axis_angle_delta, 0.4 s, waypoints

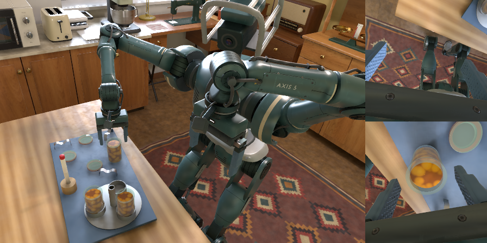R 382 -234 109, 1 0 -100, 91 -42 1, 80. L 398 242 385, 0 0 -100, 0 -100 0, 110. Base. Camera 798 526 818, -58 -57 -58, -73 68 7

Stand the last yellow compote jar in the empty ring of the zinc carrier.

right position: 0.0 -0.1 -2.7; rotation: 0.11 -0.10 0.99 0.3
left position: 0.0 0.0 0.0
base: 0.0 0.0 0.0
